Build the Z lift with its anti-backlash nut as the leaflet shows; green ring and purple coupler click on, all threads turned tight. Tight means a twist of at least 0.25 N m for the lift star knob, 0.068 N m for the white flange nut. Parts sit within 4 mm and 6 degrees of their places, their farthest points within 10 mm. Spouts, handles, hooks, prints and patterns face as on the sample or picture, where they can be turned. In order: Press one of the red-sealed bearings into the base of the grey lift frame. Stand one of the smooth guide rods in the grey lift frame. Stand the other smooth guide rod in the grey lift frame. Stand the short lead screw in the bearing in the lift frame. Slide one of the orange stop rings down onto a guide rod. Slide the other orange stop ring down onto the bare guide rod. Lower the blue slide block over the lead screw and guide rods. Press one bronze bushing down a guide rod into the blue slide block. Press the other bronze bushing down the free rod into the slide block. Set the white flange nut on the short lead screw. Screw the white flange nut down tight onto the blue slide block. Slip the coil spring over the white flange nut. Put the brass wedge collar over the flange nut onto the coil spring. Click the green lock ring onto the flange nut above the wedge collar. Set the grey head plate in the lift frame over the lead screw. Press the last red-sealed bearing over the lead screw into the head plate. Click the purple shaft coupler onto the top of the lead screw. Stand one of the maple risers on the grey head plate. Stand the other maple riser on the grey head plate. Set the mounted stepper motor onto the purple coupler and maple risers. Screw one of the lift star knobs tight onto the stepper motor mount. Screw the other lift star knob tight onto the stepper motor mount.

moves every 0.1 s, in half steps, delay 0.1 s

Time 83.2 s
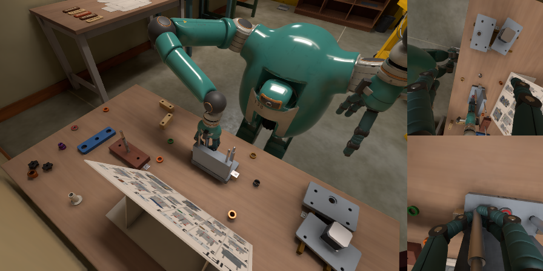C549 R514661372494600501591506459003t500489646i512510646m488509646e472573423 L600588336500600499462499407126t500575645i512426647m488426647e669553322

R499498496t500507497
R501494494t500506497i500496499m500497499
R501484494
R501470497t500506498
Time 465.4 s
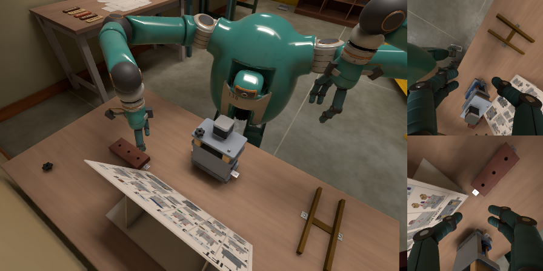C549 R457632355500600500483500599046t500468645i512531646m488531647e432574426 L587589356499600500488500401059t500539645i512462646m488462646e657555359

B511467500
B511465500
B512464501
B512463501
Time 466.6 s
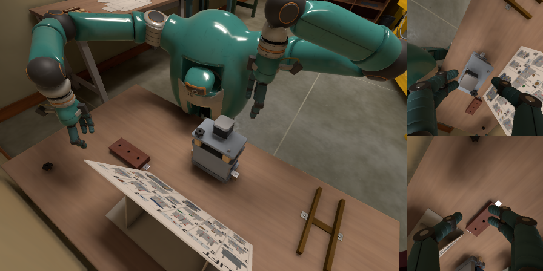C549 R410632356500600500483500599046t500468645i512531646m488531647e385574427 L540589358500600500488500401059t500539645i512462646m488462646e610555361

B506482500
B505486501
B503491501
B501496500
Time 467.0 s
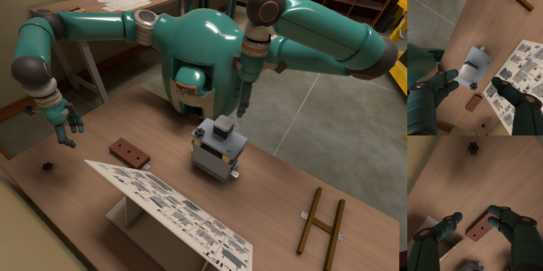C549 R404632356500600500483500598046t500468645i512531646m488531647e378574427 L533589358500600500488500401059t500539645i512462646m488462646e604555361

hold
hold
hold
hold
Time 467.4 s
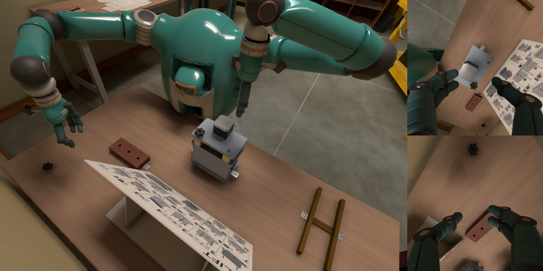C549 R404632356500600500483500599046t500468645i512531646m488531647e378574427 L534589358500600500488500401059t500539645i512462646m488462646e604555361

hold
hold
hold
R480514497500504500500
R455532493500506500500
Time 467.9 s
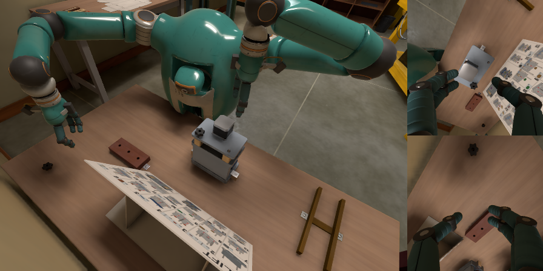C549 R403632356500600499483500599046t500468645i512531646m488531647e378574427 L534589358500600500488500401059t500539645i512462646m488462646e604555361

R435546490500510500500
R422554486500512500500
R415560484500514500500
R414560485500514500500
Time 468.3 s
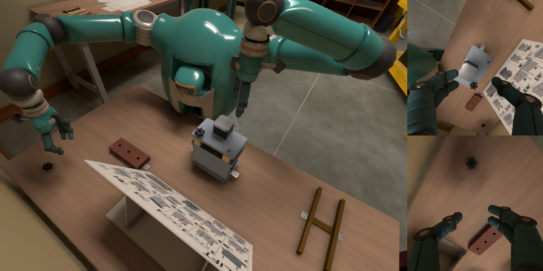C549 R390641354500600500490500599046t500468645i512531646m488531647e377578428 L533589358500600500488500401059t500539645i512462646m488462646e604555361

R414558486500514500500
R419556487498512501500
R434546488498510501500
R452534490498508501500
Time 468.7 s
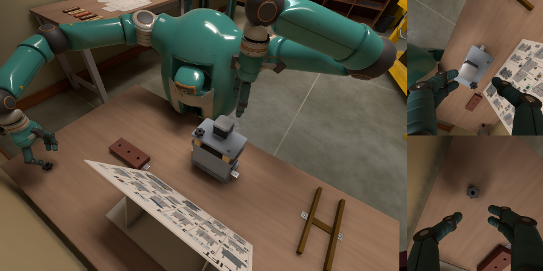C549 R370656351501600500501500600046t500468645i512531646m488531647e379587424 L533589358500600500488500401059t500539645i512462646m488462646e604555361

R475516494
hold
R500500500501500502500
hold
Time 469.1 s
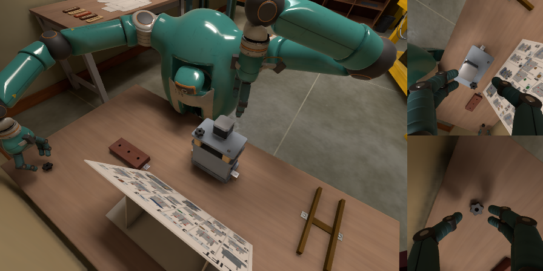C549 R365659350501600500503500600046t500468645i512531646m488531647e379588423 L533589358500600500488500401059t500539645i512462646m488462646e604555361

R500502500500498500500
R500506500500488500500
R503512501500478500500
R504516501500472500500
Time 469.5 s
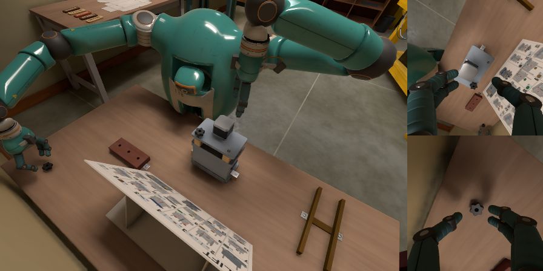C549 R365660350500600500497500600046t500468645i512531646m488531647e380589422 L533589358500600500488500401059t500539645i512462646m488462646e604555361

R503518501500474500500
R503524501500484500500
R503528501500492500500
R503528501
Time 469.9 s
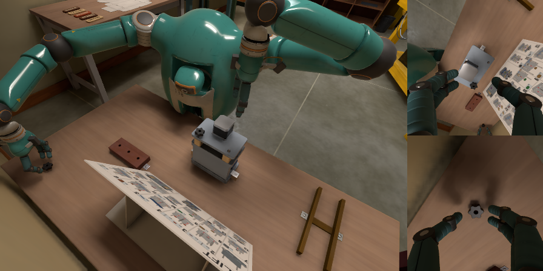C549 R366665350500600500482500598046t500468645i512531646m488531647e380592422 L533589358500600500488500401059t500539645i512462646m488462646e604555361

R501522502
R500512500
hold
hold
